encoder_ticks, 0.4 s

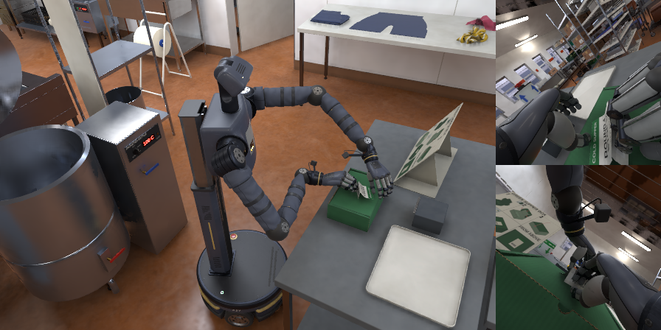R joints 33 20 -73 106 -49 -84 83, 557 -42 922, 76 -12 -63, 63 -10 77, 10, tips 16 36 123, 22 61 125, 4 61 126, -12 62 122, -27 64 109. L joints 91 10 -123 61 10 21 88, 653 -87 934, 15 -39 -91, -33 85 -41, 50, tips 15 -14 125, 21 -79 125, 4 -79 125, -12 -80 122, -27 -82 109. Torso joints 706. Base. Camera 356 -1320 2104, -15 76 -63, 99 13 -8
2428,2274,1218,3256,1491,1091,2996,10,16,36,123,22,61,125,4,61,126,-12,62,122,-27,64,109,3087,2165,650,2737,2157,2287,3050,50,15,-14,125,21,-79,125,4,-79,125,-12,-80,122,-27,-82,109,706,0,0,2048

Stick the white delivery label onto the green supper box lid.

2430,2272,1223,3255,1507,1093,2988,9,15,35,124,21,57,125,4,56,125,-12,57,122,-28,60,109,3067,2162,662,2719,2156,2293,3036,53,13,-12,125,21,-80,125,4,-79,125,-12,-80,122,-27,-82,109,705,0,0,2048
